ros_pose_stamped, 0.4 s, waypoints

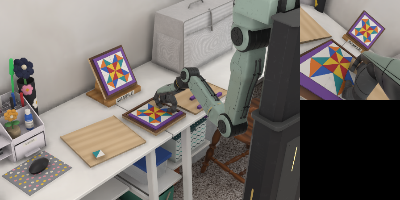R 570 -44 27, 0 0 -100, 99 15 0, 20, tips 23 29 129, 23 83 131, 8 54 76, -14 52 68. Base. Camera -896 1241 1283, 66 -54 -53, -63 -78 1
pose: {position: {x: 0.5703, y: -0.0441, z: 0.0269}, orientation: {x: -0.653, y: -0.757, z: 0.000, w: 0.001}}
gripper: {position: 0.0197}
thumb: {thumb_x: 0.0228, thumb_y: 0.0293, thumb_z: 0.1286}
index: {index_x: 0.0232, index_y: 0.0825, index_z: 0.1308}
middle: {middle_x: 0.0082, middle_y: 0.0537, middle_z: 0.0761}
ring: {ring_x: -0.0142, ring_y: 0.0519, ring_z: 0.0675}
base: {forward: 0.0000, left: 0.0000, turn_left: 0.000}

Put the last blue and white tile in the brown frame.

pose: {position: {x: 0.5680, y: -0.0422, z: 0.0259}, orientation: {x: -0.653, y: -0.757, z: 0.000, w: 0.000}}
gripper: {position: 0.0044}
thumb: {thumb_x: 0.0228, thumb_y: 0.0328, thumb_z: 0.1272}
index: {index_x: 0.0239, index_y: 0.0774, index_z: 0.1290}
middle: {middle_x: 0.0082, middle_y: 0.0530, middle_z: 0.0766}
ring: {ring_x: -0.0137, ring_y: 0.0513, ring_z: 0.0678}
base: {forward: -0.0002, left: 0.0000, turn_left: 0.000}
